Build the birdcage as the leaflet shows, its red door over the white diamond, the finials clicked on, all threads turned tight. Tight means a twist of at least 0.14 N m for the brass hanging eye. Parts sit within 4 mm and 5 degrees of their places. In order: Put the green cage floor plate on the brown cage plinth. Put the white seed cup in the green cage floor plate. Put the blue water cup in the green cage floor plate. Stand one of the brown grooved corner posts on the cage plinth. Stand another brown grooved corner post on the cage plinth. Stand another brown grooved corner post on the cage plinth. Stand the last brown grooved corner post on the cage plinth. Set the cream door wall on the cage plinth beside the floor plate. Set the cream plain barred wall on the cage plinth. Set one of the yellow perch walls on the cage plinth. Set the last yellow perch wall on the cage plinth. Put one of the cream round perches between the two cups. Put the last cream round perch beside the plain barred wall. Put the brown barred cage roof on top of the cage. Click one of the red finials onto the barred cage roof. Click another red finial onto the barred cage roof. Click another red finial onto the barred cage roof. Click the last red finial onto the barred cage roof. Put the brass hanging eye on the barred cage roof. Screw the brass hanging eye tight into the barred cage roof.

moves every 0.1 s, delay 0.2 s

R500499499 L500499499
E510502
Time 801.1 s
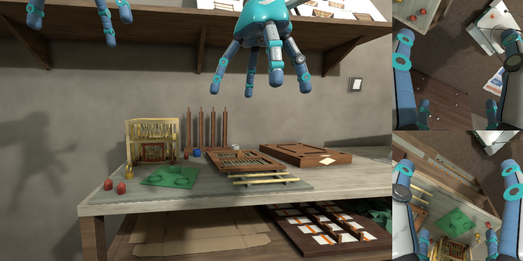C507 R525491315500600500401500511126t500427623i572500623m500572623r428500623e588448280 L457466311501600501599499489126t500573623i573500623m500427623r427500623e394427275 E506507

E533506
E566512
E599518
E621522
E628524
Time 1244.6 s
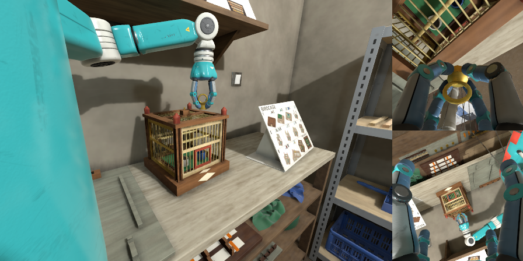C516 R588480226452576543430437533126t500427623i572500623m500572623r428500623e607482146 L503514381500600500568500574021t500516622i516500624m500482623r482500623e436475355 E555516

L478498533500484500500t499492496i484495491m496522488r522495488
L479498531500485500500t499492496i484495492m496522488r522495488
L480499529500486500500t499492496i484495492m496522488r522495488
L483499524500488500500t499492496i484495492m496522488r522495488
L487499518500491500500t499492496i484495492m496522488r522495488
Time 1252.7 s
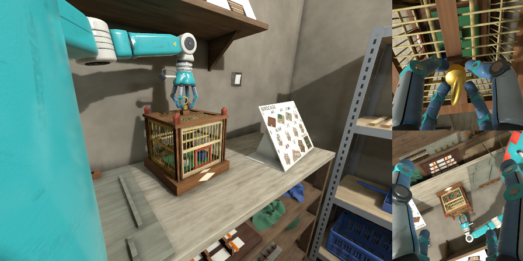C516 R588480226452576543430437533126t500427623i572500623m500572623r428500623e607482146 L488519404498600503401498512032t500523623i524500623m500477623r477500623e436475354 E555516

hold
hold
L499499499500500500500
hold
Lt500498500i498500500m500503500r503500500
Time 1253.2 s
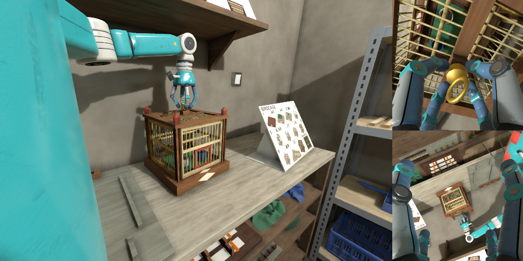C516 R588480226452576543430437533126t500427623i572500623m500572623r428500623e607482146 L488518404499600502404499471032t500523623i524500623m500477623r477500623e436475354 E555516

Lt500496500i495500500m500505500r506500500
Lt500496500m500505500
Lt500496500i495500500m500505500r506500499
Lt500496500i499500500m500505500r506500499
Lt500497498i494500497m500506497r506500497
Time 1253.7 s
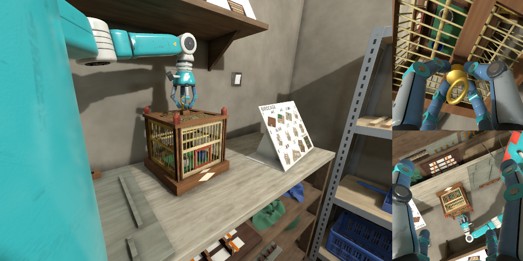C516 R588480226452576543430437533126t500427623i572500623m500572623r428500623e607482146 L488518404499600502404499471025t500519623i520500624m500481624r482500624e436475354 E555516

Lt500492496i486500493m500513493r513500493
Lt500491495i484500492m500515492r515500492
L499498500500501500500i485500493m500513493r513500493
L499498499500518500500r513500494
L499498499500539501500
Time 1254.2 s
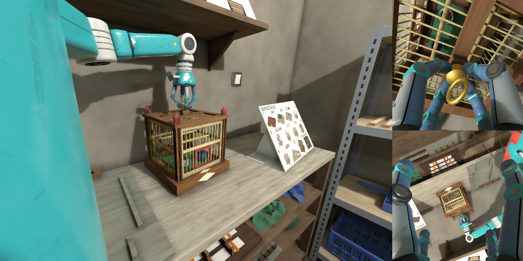C516 R588480226452576543430437533126t500427623i572500623m500572623r428500623e607482146 L488519404498600502404499472021t500518622i520500623m500483623r484500623e436475354 E555516

L499498499500550501500
L500498500499552501500
L499498500499553501500
L499498499499553501500
L499498499499553501500
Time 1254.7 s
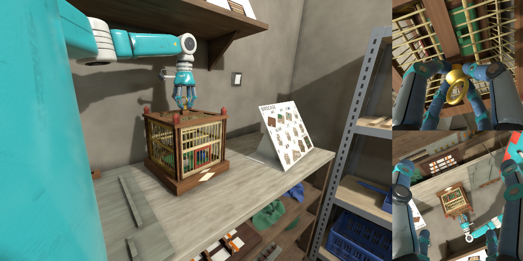C516 R588480226452576543430437533126t500427623i572500623m500572623r428500623e607482146 L488519404498600502417497556021t500518622i520500623m500483622r484500623e436475354 E555516

L499498499499553501500
L499498500499553500500
L499498500499553500500
L499498500500553501500
L499498500500553501500
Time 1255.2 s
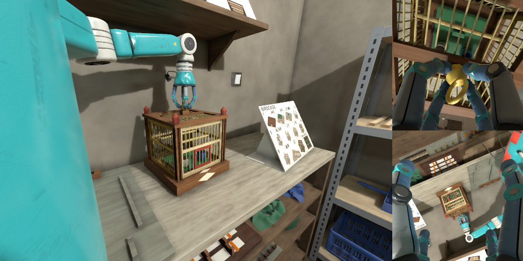C516 R588480226452576543430437533126t500427623i572500623m500572623r428500623e607482146 L488519404499600502502498600021t500518622i520500623m500483623r484500623e436474354 E555516

L499498500499552501500m501513494
L499498500499552501500t500491496i483500492m501515493r514500493
L499498499499553501500t500490495i481500491m501517492r516500492
L499498499499553501500t500488494i480500489m501519490r518500490
L499498500499553501500t500492496i484500492m502514493r513500493
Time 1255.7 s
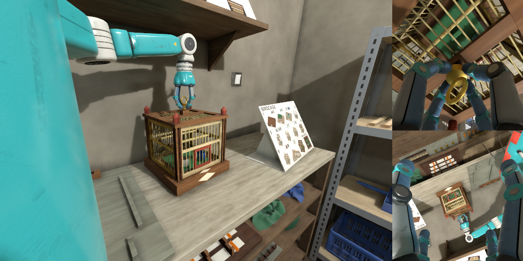C516 R588480226452576543430437533126t500427623i572500623m500572623r428500623e607482146 L488519404498600502585500553021t500517622i519500623m500483623r484500623e436474354 E555516

L499498500500553500500t500493497i485500493m502512494r512500494
L499498500500553500500t500492496i484500492m502513493r513500494
L499498500499553501500t500492497i485500493m502513494r512500495
L500499499499553501500m502513494
L500499499499553501500m502513494r512500494
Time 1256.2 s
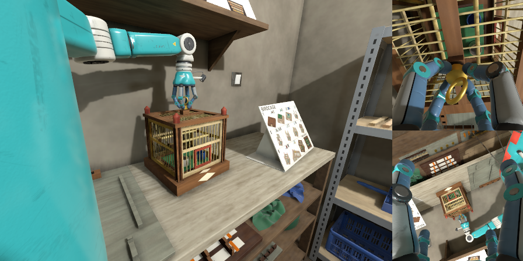C516 R588480226452576543430437533126t500427623i572500623m500572623r428500623e607482146 L488519404499600502591502458021t500518622i519500623m500483623r484500623e435474354 E555516

L499498500499553501500m502513494
L499499500499553501500m502513494
L500499499500553501500m502513494
L500499499500553501500m502513494
L499499500499552501500m502513493
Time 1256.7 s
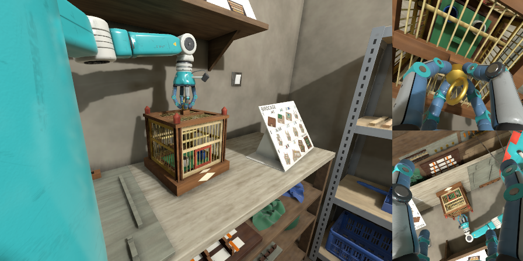C516 R588480226452576543430437533126t500427623i572500623m500572623r428500623e607482146 L488519404499600502513502401021t500518623i519500623m500483623r484500623e435474354 E555516

L499498500499551501500m502513493
L500498499499535501500m502513493
L500498499500515500500m502513494
Lm503512494
Lt500492496m503512494
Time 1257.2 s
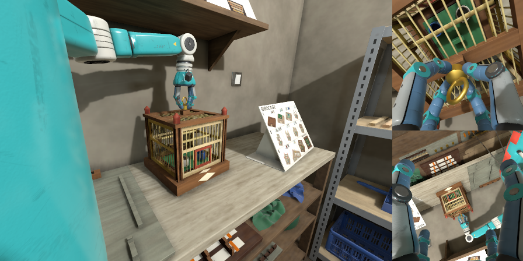C516 R588480226452576543430437533126t500427623i572500623m500572623r428500623e607482146 L488519404498600502445501416021t500518623i519500623m500483623r484500623e436474354 E555516

Lt500493496i487500494m502511495r510500495
Lt500497499i494500498m501505498r504500498
L499498500500499500500t500501500i501500500m500499500r499500500
Lt500502500i502500500m500498500r498500500
L499499499500498500500t500503500i503500500m500497500r497500500
L499499499501482500500t500503500i503500500m500497500r497500500
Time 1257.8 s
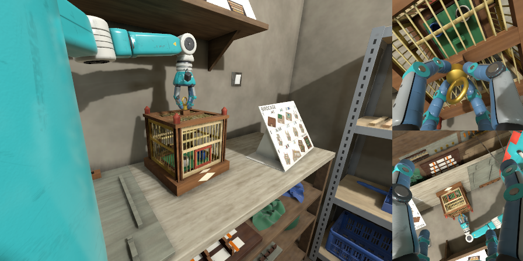C516 R588480226452576543430437533126t500427623i572500623m500572623r428500623e607482146 L488519404499600502446501416025t500519623i521500623m500481623r482500623e436474354 E555516

L499499500501462500500i502500500
L500499500501451499500i500500499m500498500r496500500
L500499499501448499500i499500500m500498500
L499498499501447499500t500501500
L499498500501447499500
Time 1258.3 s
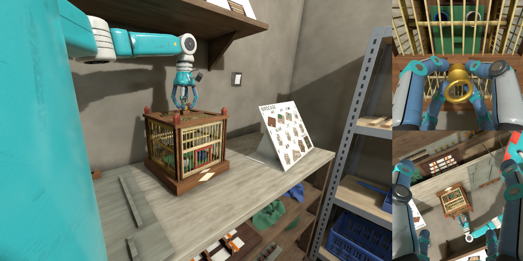C516 R588480226452576543430437533126t500427623i572500623m500572623r428500623e607482146 L488519404498600502510503401031t500522623i523500623m500478623r478500623e436474354 E555516

L499499500501447499500
L500499499501447499500i501500500
L499499499501447499500
L499498499501447499500
L499498500501448499500
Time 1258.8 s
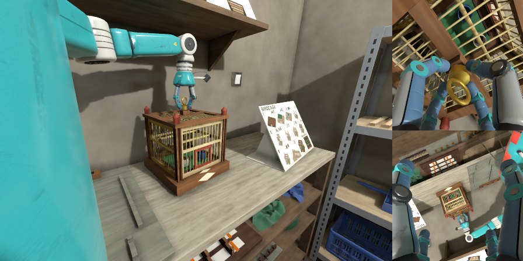C516 R588480226452576543430437533126t500427623i572500623m500572623r428500623e607482146 L488519404498600502589503455033t500523623i523500623m500477623r477500623e436474354 E555516

L500498500501448499500
L500499499501447499500
L499499499501447499500
L499499500501447499500
L499498500501447499500
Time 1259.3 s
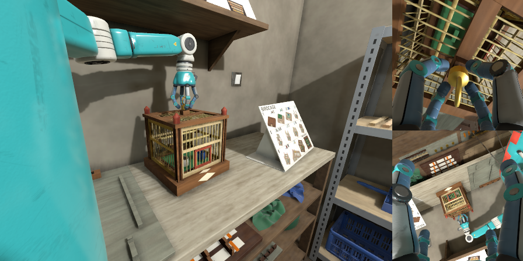C516 R588480226452576543430437533126t500427623i572500623m500572623r428500623e607482146 L488519404498600502586500550033t500523623i524500623m500477623r477500623e436474354 E555516

L500498500501448499500
L499499499501447499500
L499499499501447499500e499504500
L499499499501447500500
L500499499501448500500
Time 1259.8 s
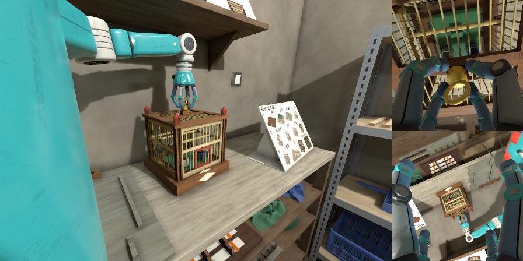C516 R588480226452576543430437533126t500427623i572500623m500572623r428500623e607482146 L488519404499600502504498600033t500523623i524500623m500477623r477500623e435475354 E555516

L500498500501448499500
L499498500501447499500
L499499500501447499500
L499499500501447499500
L499499499501447499500
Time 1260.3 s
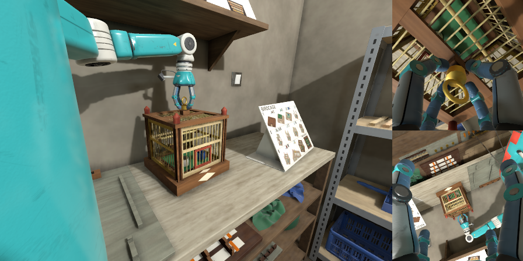C516 R588480226452576543430437533126t500427623i572500623m500572623r428500623e607482146 L488519404498600502425497566033t500523623i524500623m500477623r477500623e436475354 E555516

L499498499501447499500
L499498500501449499500
L500499500500466499500
L500499499500486499500
hold
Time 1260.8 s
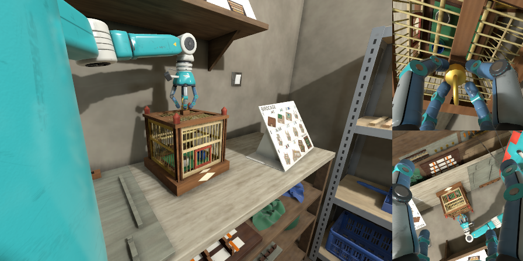C516 R588480226452576543430437533126t500427623i572500623m500572623r428500623e607482146 L488519404498600502403499476033t500523623i524500623m500477623r477500623e436475354 E555516

hold
Lt500498500i498500500m500503500r502500500
Lt500496500i495500500m500505500r505500500
Lm500505500
Lt500496500i495500500m500505500r505500500
Lt500496500i499500500m500505500r505500500
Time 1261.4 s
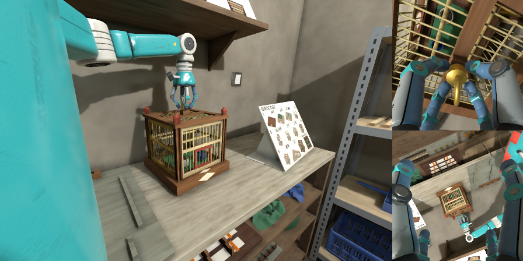C516 R588480226452576543430437533126t500427623i572500623m500572623r428500623e607482146 L488519404499600502404499471027t500521623i521500623m500480623r479500623e436475354 E555516

Lt500501500m500501500r505500500
Lt500498499i495500498m500504498r503500498
Lt500493496i487500494m500512494r510500494
L499499500500502500500t500489495i483500492m500516492r513500492
L499498500500518501500m500514493r513500494
L499498499499539501500t500491496i485500493
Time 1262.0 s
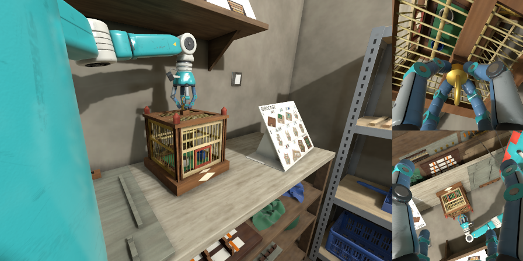C516 R588480226452576543430437533126t500427623i572500623m500572623r428500623e607482146 L488519404499600502404499471023t500519623i520500623m500483623r483500623e436475354 E555516

L499498499499550501500
L499498499499552501500t500491496i485500493m500514493r513500494
L499498500499553501500i484500493
L499498500499553500500t500490496m501515493
L499498499500553500500i483500492r514500493
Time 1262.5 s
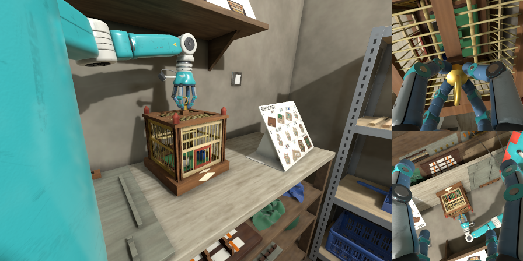C516 R588480226452576543430437533126t500427623i572500623m500572623r428500623e607482146 L488519404498600502412497547021t500518622i519500623m500483623r484500623e436475354 E555516

L499498499500553501500t500490495m501516492
L499498500499553501500m501516492
L499499500499553501500i482500491m501517491r515500492
L499499500500553501500t500489495m501517491
L499498500500552501500m501517491
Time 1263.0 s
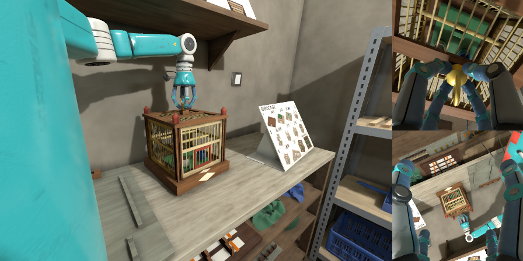C516 R588480226452576543430437533126t500427623i572500623m500572623r428500623e607482146 L488519404498600502482498598021t500518622i519500623m500483623r484500622e436475354 E555516

L499498500499552501500t500488494i481500490m501518490r516500491
L499498500499553501500i480500490m501519490r517500491
L499498499499553501500m501519490
L499498499499554501500i480500489m501519490
L499499500499554501500
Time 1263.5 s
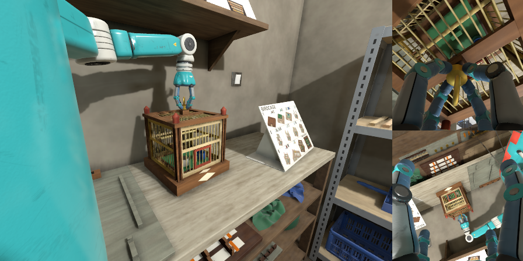C516 R588480226452576543430437533126t500427623i572500623m500572623r428500623e607482146 L488519404498600502579500561021t500517622i518500623m500483623r484500622e436475354 E555516

L500499500499553500500
L500498500499553501500
L499498500499553501500m501519490
L499499500499553501500m501519490
L499499499499553501500m501519490
